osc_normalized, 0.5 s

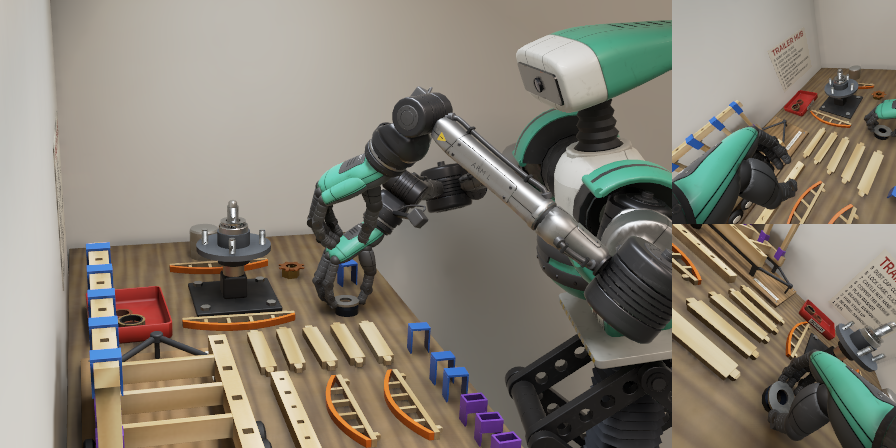R 464 -58 886, 2 1 -100, 94 33 3, 39, tips 15 20 124, 21 73 125, 4 74 125, -12 68 122, -28 70 109. L 469 263 1115, -7 -25 -97, -97 25 0, 22, tips 15 -28 125, 21 -65 126, 4 -65 125, -13 -66 122, -27 -68 109. Base. Camera 497 1538 1541, -1 -95 -31, -100 0 2

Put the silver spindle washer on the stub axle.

[0.204, -0.052, 0.399, 0.000, 0.000, 0.000, 0.50, 0.000, 0.000, 0.000, 0.000, 0.000, 0.000, 0.000, 0.000, 0.000, 0.000, 0.000, 0.000, 0.000, 0.000, 0.000, 0.000, 0.000, 0.000, 0.000, 0.000, 0.000, 0.53, 0.000, 0.000, 0.000, 0.000, 0.000, 0.000, 0.000, 0.000, 0.000, 0.000, 0.000, 0.000, 0.000, 0.000, 0.000, 0.000, 0.000, 0.000]
